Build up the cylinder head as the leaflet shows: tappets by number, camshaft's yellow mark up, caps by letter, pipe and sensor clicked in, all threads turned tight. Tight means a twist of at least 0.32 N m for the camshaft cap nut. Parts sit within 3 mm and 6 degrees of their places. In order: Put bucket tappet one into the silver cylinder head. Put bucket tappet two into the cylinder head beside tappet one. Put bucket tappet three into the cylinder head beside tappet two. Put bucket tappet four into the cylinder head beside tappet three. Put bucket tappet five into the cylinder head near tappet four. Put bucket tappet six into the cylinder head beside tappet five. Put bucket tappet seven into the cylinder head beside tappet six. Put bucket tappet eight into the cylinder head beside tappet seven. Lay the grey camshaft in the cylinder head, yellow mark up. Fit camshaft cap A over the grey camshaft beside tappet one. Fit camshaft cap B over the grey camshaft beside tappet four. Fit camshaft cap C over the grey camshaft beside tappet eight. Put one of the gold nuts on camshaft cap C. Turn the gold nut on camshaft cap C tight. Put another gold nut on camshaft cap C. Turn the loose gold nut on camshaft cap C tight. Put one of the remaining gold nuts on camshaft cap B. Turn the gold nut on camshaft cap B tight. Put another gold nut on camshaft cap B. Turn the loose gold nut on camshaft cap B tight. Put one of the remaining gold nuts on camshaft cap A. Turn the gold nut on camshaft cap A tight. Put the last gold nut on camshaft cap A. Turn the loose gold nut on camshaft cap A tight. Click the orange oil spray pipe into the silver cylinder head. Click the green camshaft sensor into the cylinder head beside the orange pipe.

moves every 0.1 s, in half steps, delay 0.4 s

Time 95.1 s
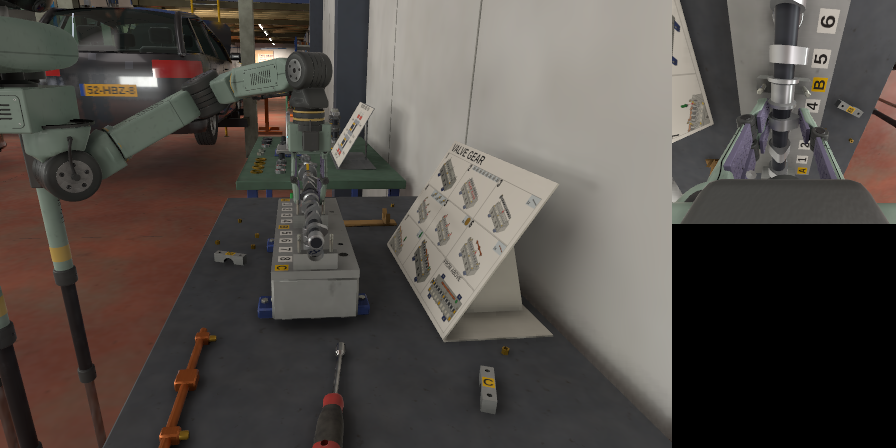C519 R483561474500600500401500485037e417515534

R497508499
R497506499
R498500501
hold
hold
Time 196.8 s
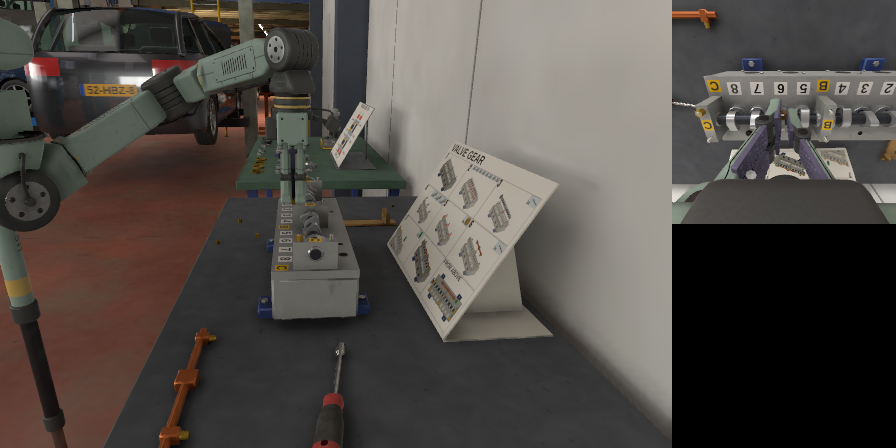C519 R478553446500600500484500599006e408513498

R528498449500414500500e534500457
R528496449500414500500e532506458
R529498448499412498500
R528500449500416500500
R522512459500434500500
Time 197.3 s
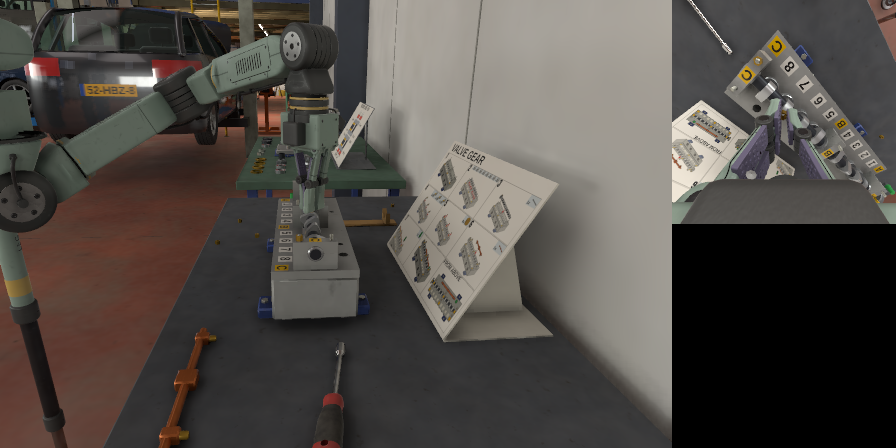C519 R486553432500600500417500555006e418513487

R516524471499452498500
R509518486499474498500
hold
hold
R501506502500500500500
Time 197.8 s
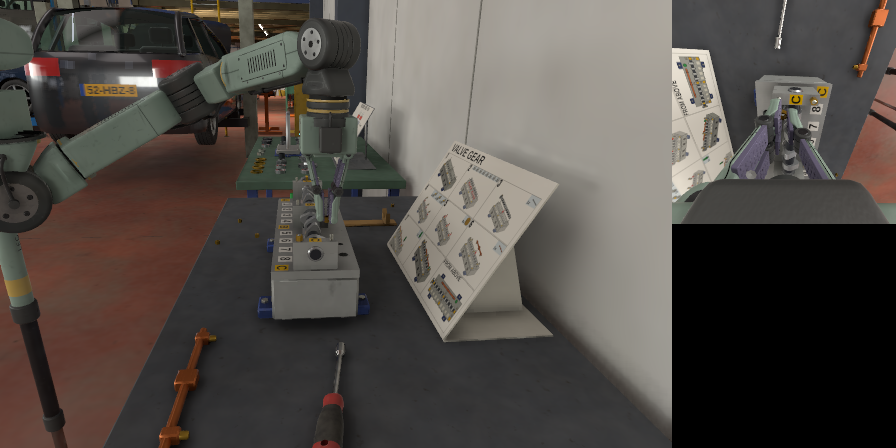C519 R494553418499600500402499483006e426512475

R501512502
R501516502
R500514500
R500508500
hold
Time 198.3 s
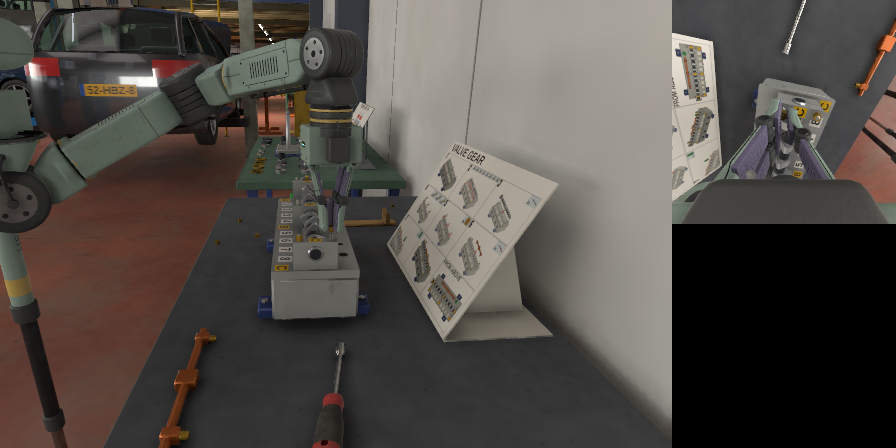C519 R495556417500600500404500471006e427512474

hold
R498504501500548500500
R499504503500596500500
R499504503501614502500
R499504503502616499500
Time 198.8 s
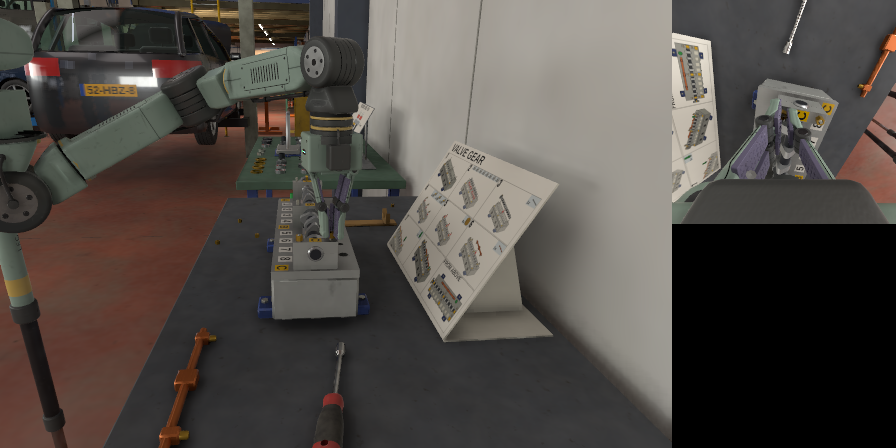C519 R495559417500600500404500471006e427513474

R501502502500618500500
R501502502501614502500
R501502502500614500500
R501502502500614500500
R500502500500614500500
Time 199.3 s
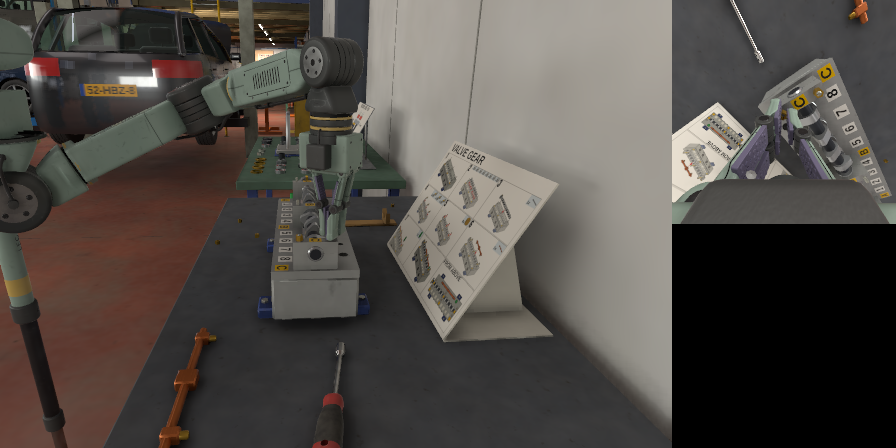C519 R495559417501600500418501558006e429517476

R500502500500616500500
R500502500502616499500
R500502500502614499500
R500502500501614502500e503502496
R500502500501616502500
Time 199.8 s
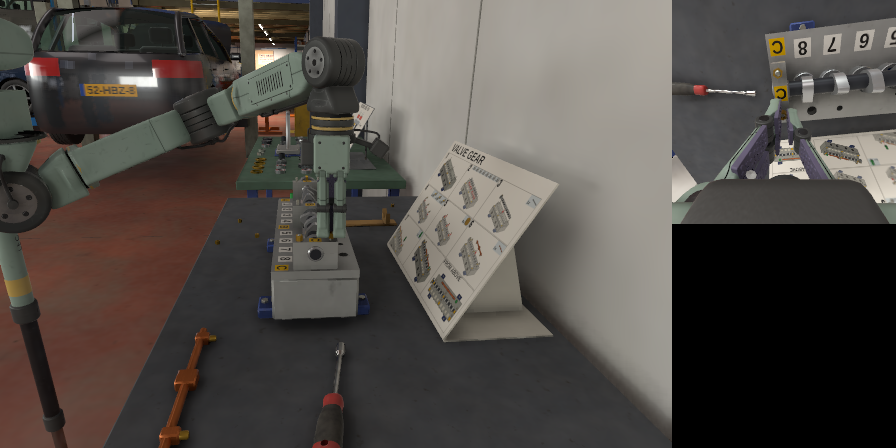C519 R495559417500600500513500599006e431522476

R500500500500616500500
R499500498500614500500
R497500499500612500500e497490499
R497500499502616499500
R498500501502614499500
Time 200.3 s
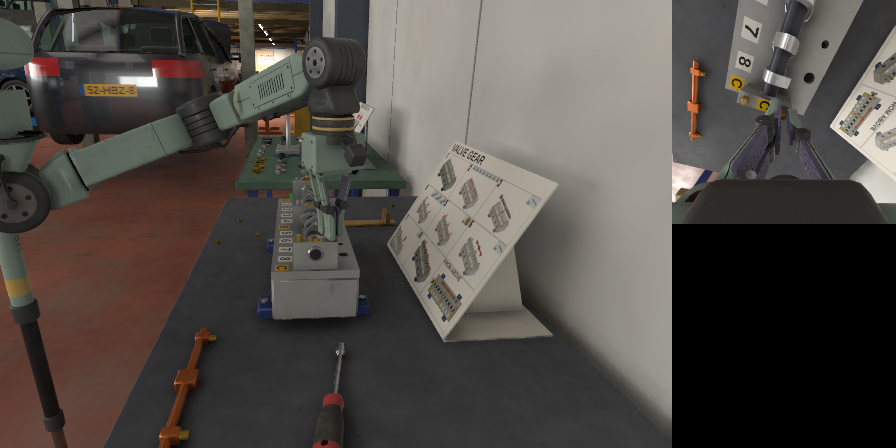C519 R496559417500600500594500533006e432525475

R498500501501616502500
R498500501501614502500e496490500
R498500501502612499500
R498500501502614499500
R498500501501608502500
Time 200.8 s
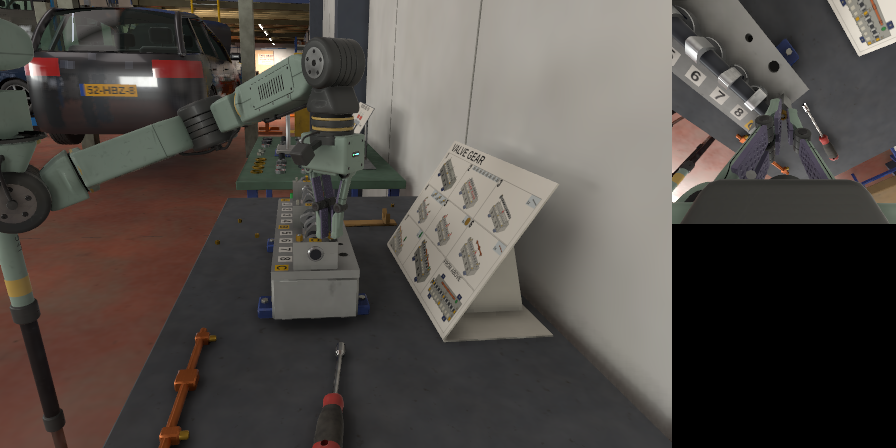C519 R495559416501600500573499432006e432526475

R498498501501568502500
hold
hold
hold
R498498501500500500510
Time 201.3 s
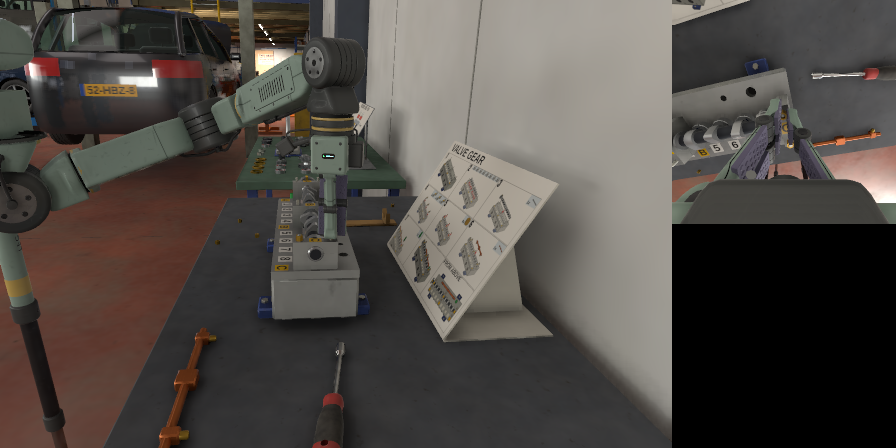C519 R495559416500600500481500402006e433527475

hold
hold
hold
R502502499500474500500
R502500499500428500500
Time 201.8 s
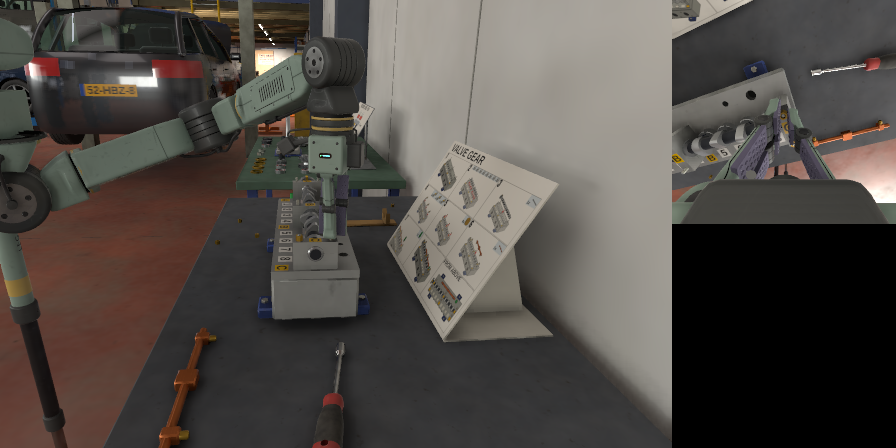C519 R495559416500600500477500403010e433527475

R501500502500394500500
R501500502500386500500
R500500500500386500500
R500500500500384500500
R500500500500386500500
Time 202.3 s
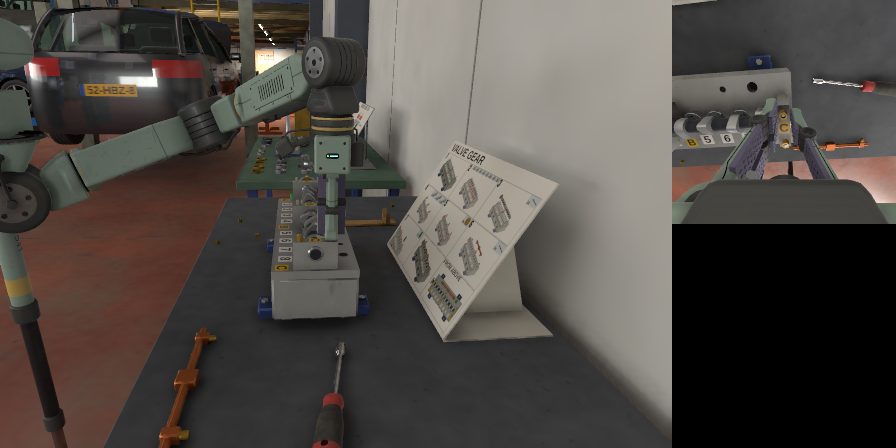C519 R495559416500600500513500401016e433526475

R503498501500386500500e490476498
R501500502500384500500
R500500500499386498500
R498500501499388498500
R498498501498388501500
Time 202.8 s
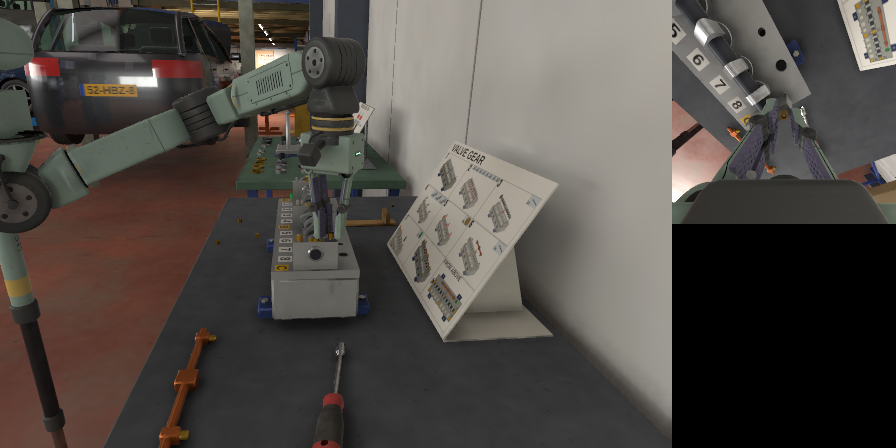C519 R495559417500600500594500465016e431522475

R501498502498386501500e495488498
R501500502500384500500e497498499
R498500501500386500500
R497500499500386500500e501502502
R498500501500386500500
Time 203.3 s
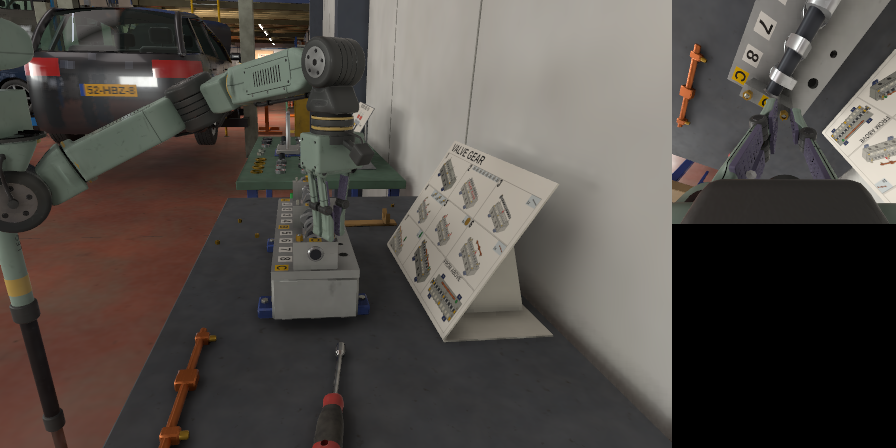C519 R495558417500600500574500567016e428515475

R500502500500388500500e501504502
R500498500500386500500e503506501
R499500498500384500500
R499500498500384500500e500502500
R499500498500386500500
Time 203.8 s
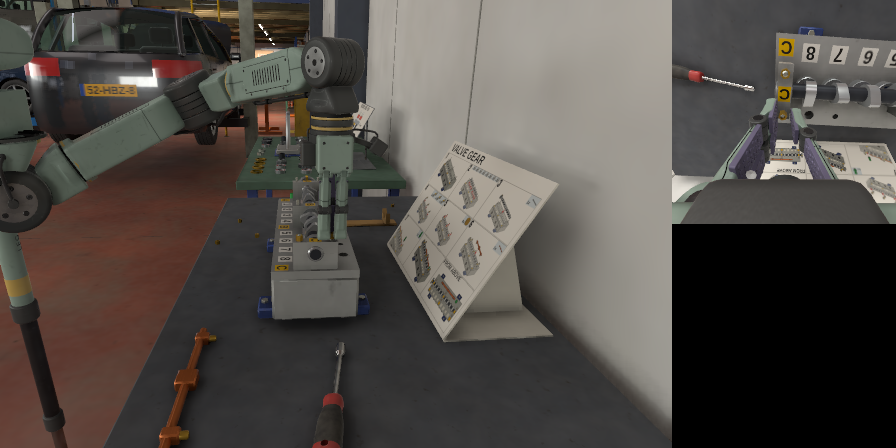C519 R495559417500600500475500597016e428514475

R500500500500386500500e500500500
R500498500500384500500e501504502
R500500500500412500500
R500500500500456500500
R499500498
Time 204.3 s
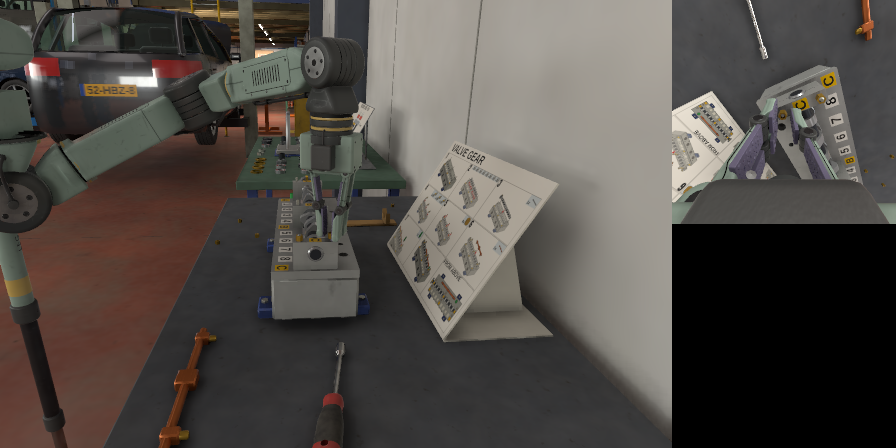C519 R495559417500600500402500522016e428515475

hold
hold
hold
R500500500500500500484
hold
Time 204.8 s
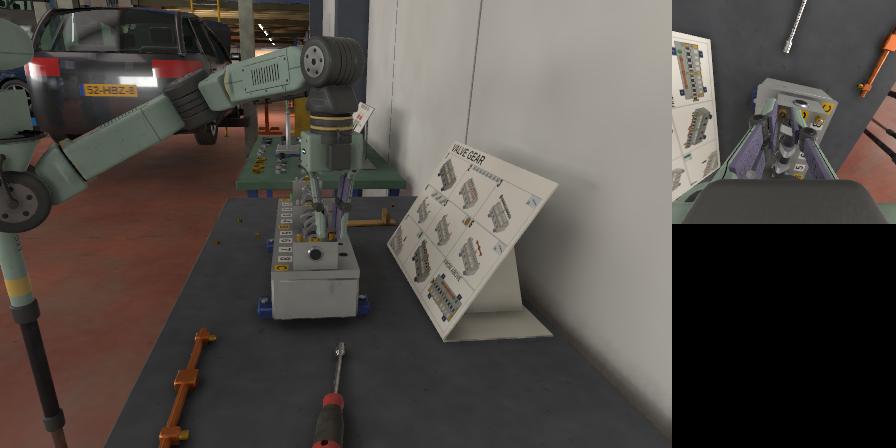C519 R495558417500600500404500471016e428514475

hold
hold
hold
hold
hold
hold
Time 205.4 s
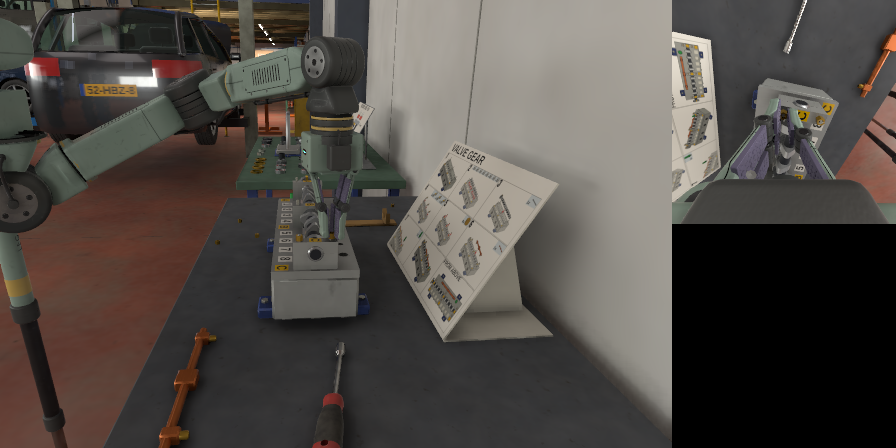C519 R495558417500600500404500471008e428514474

R498500501500508500500
R498500501500548500500
R499500503500592500500
R499500503500612500500
R499500503500614500500
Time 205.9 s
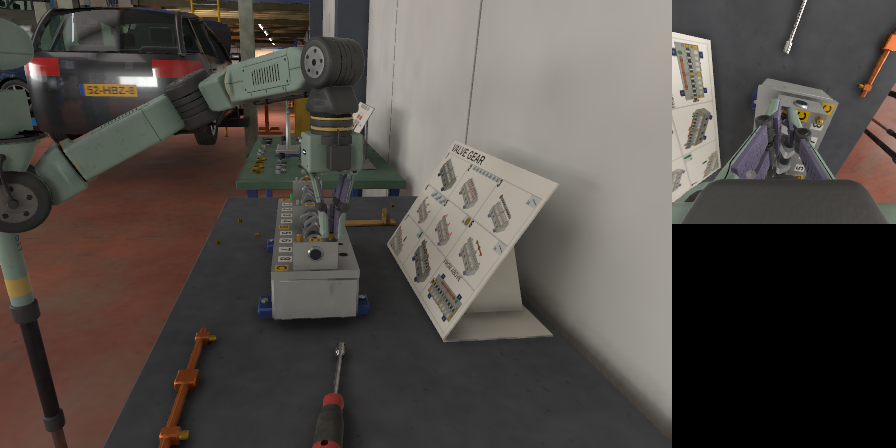C519 R495559417500600500404500472006e428514475

R501500502500614500500
R501500502500616500500
R500500500500614500500
R500500500500614500500
R500500500502612499500
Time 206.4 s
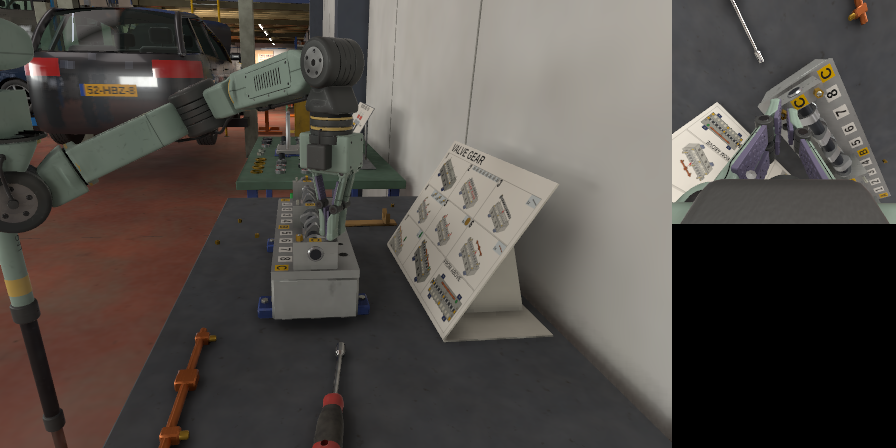C519 R495559417500600500418500557006e429518476

R500500500502616499500
R500500500500616500500
R500500500501616502500e501500497
R500500500500614500500
R500500500500614500500
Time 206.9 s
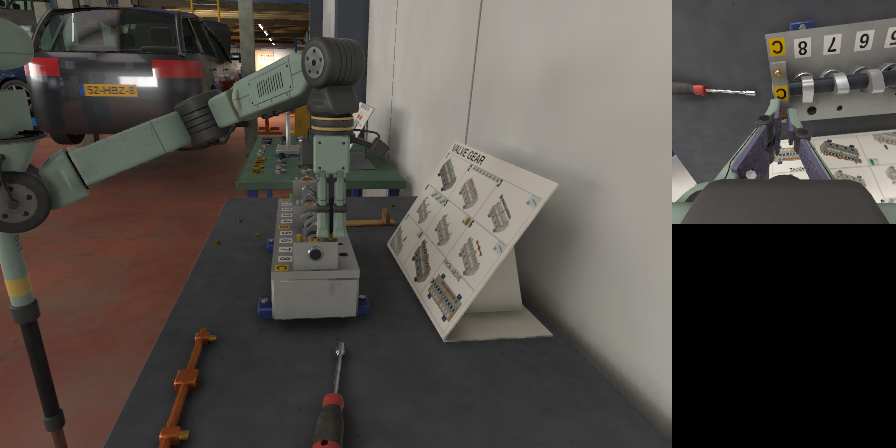C519 R495559417501600500512500599006e431523476

R499500498500614500500
R499500498500614500500e497490499
R497500499502614499500
R497500499502614499500
R497500499501616502500e501500497
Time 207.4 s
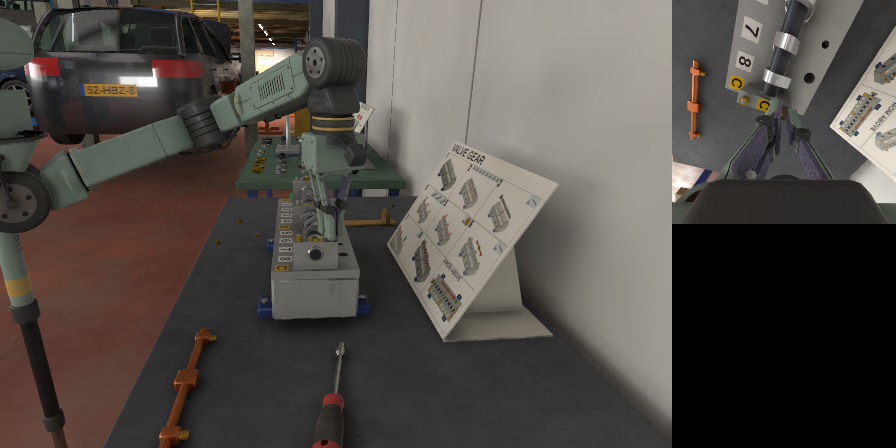C519 R496559417500600500594500534006e432526475

R497500499501614502500e496488497
R498500501502614499500
R498500501502614499500
R498500501501614502500e503502496
R498500501501608502500e494490501
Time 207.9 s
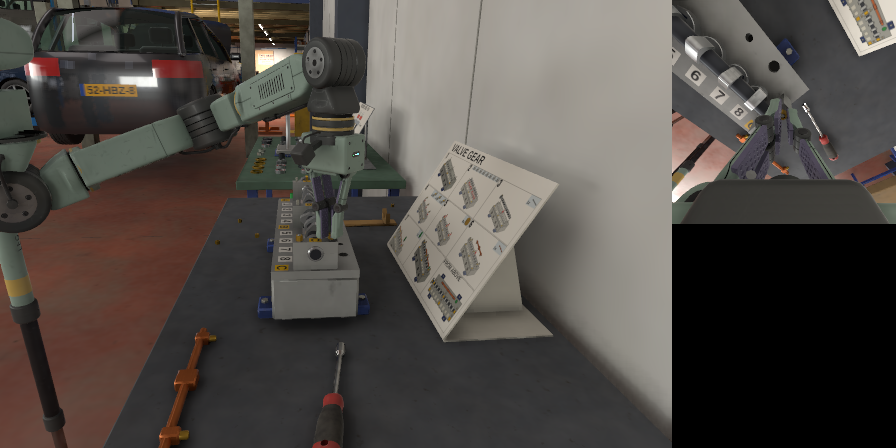C519 R495559416500600500574499432006e432525475

R498500501502566499500
hold
hold
hold
R498500501500500500510
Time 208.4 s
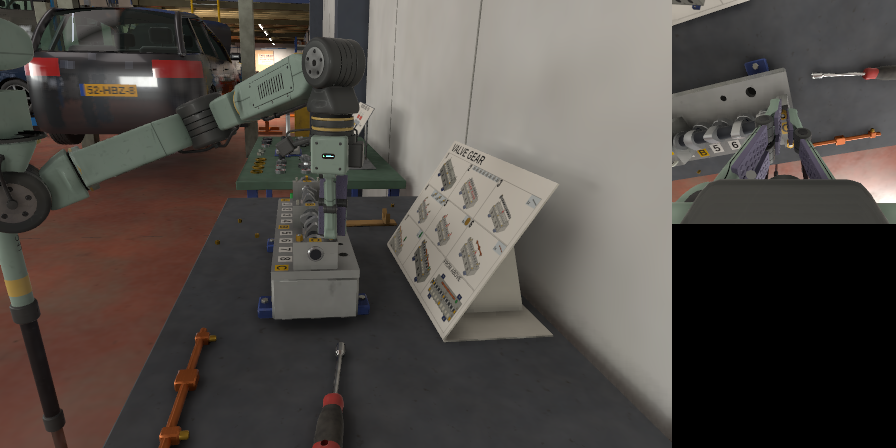C519 R495559416500600500481500402006e432525475

hold
hold
hold
hold
hold
R502500499500474500500
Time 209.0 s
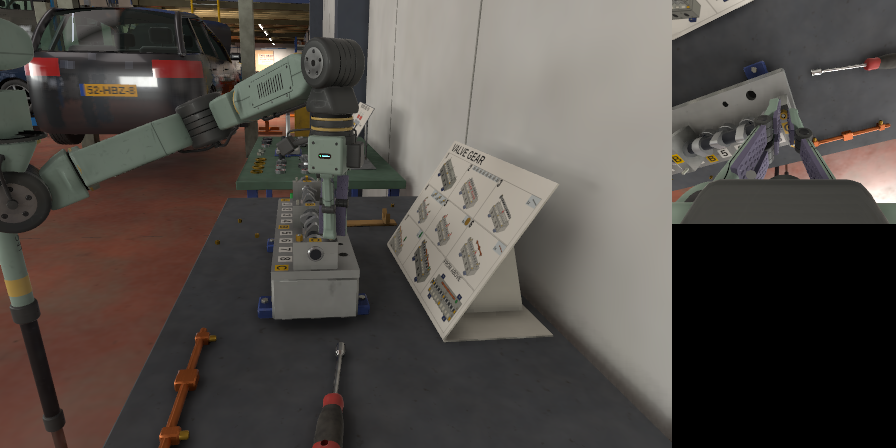C519 R495559417500600500476500403011e432525476

R502500499500426500500
R500500500500396500500
R501498502500386500500
R503498501500384500500
R501500502500384500500
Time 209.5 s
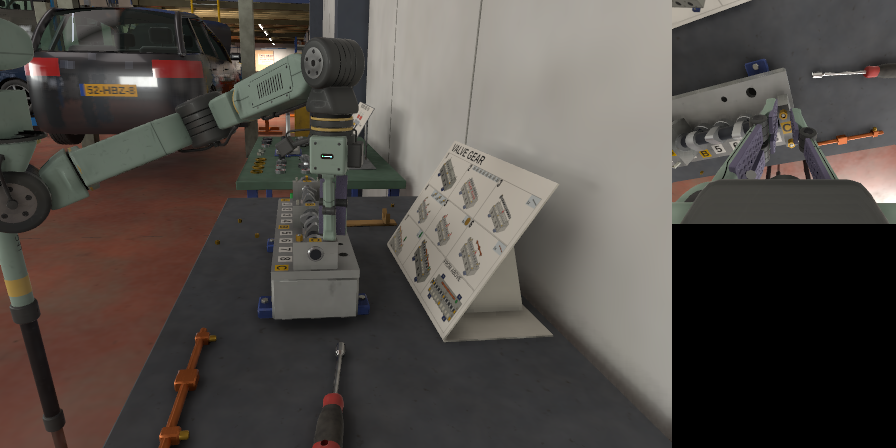C519 R495559416500600500492500400016e432524476

R500500500500388500500
R500500500498388501500
R500500500499384498500
R501500502499386498500
R499500503500386500500e496492500
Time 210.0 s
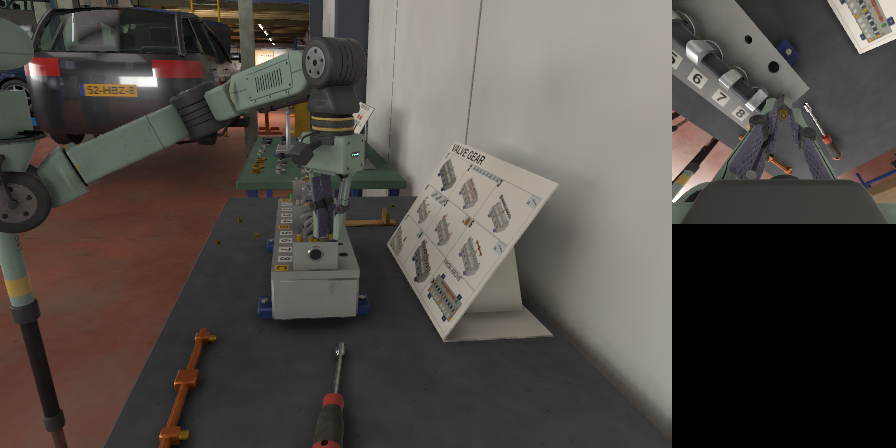C519 R495559417500600501584500446016e430520475

R499500503500384500500
R500500500500386500500e501504502
R498498501500384500500
R500500500498386501500e496496502
R498500501500386500500e501504502
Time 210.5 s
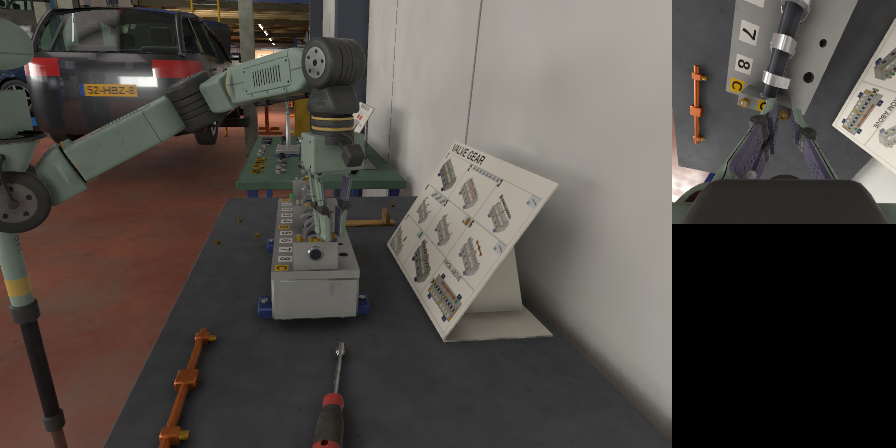C519 R495559417500600500587500549016e428515475

R498500501500384500500
R500500500500386500500e499502503
R500500500500386500500e501506502
R499502498500386500500
R499500498500386500500e502502499
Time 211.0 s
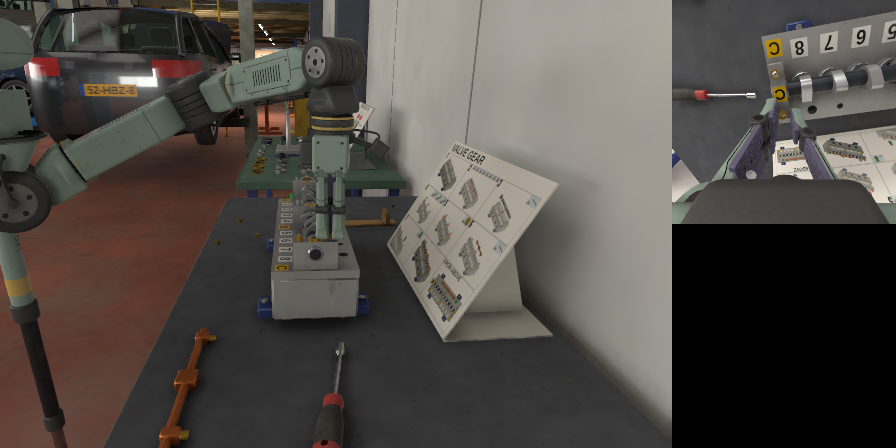C519 R495559417500600500496500600016e428515475

R499498498500386500500
R500502500500384500500e502508504
R500500500500386500500
R500500500500412500500e497496499
R500498500500460500500
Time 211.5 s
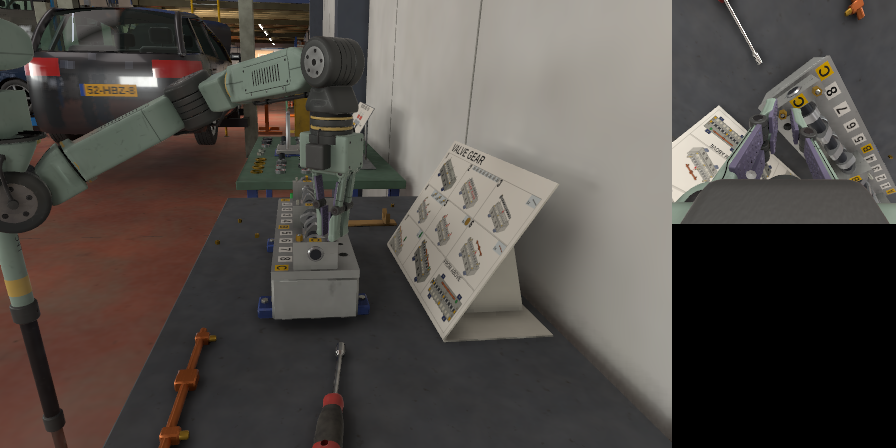C519 R495559417500600500410500543016e428515475

R500500500500490500500
R500500500
hold
R500500500500500500484
hold
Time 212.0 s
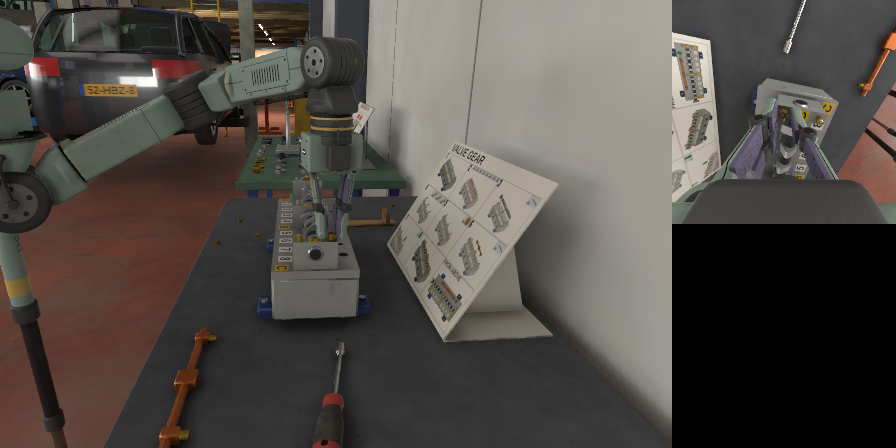C519 R495559417500600500404500471016e428515475

hold
hold
hold
hold
hold
hold
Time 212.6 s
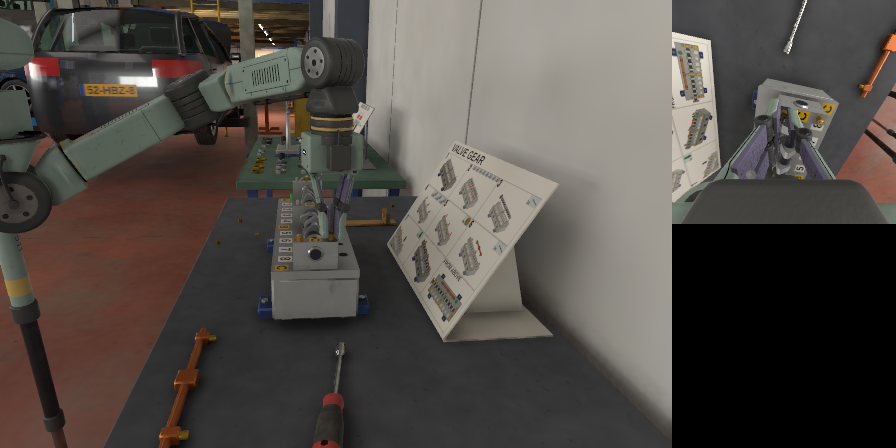C519 R495559417500600500404500471008e428514475

R498500501500526500500
R498500501500572500500
R499500503500604500500
R499500503500612500500
R501500502500614500500
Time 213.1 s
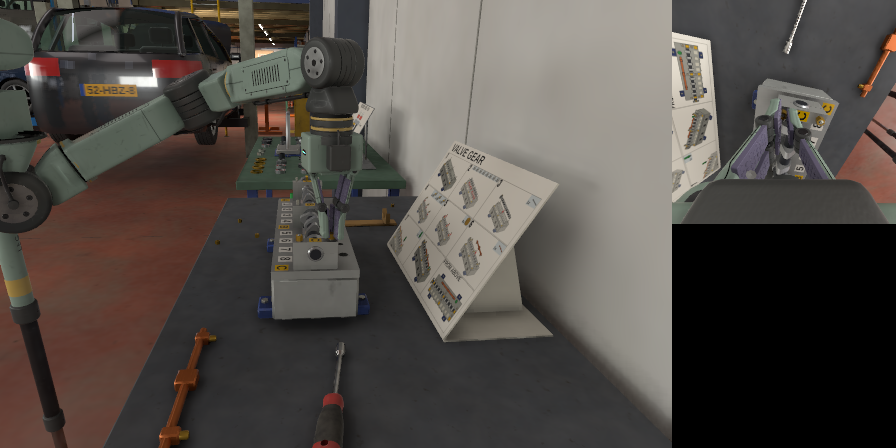C519 R495559417500600500404500471006e428515475

R501500502500616500500
R500500500500616500500
R500500500502616499500
R500500500502614499500
R500500500500616500500
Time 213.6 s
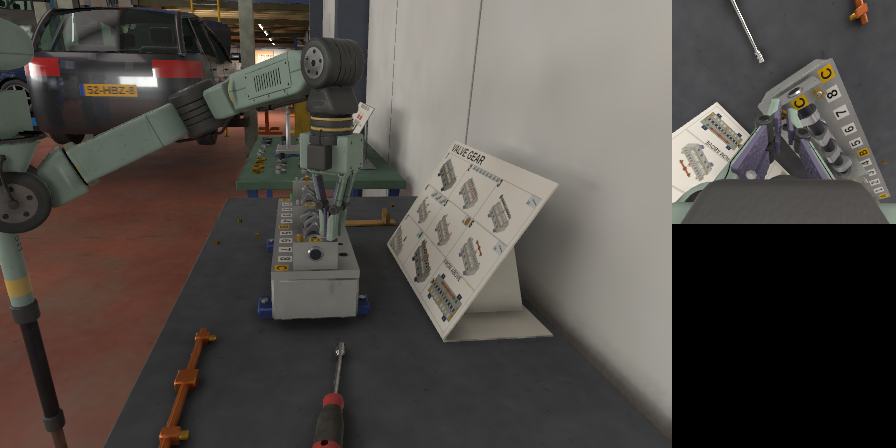C519 R495559417500600500418500557006e429519476

R500500500500616500500
R500500500500616500500
R500500500501616502500e501498497
R500500500500614500500
R499500498500616500500
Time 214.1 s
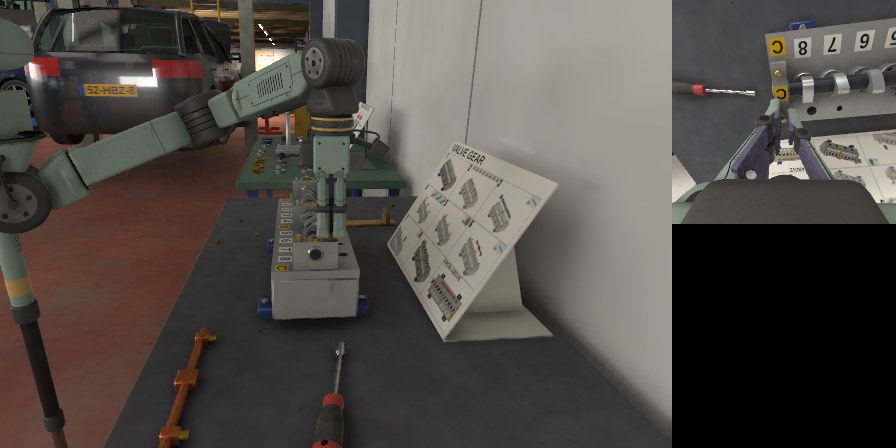C519 R495559417501600500513500599006e431524476

R499500498502616499500e499496498
R499500498502616499500e494488501
R498500501500614500500
R498500501501614502500
R497500499503614501500e499498498
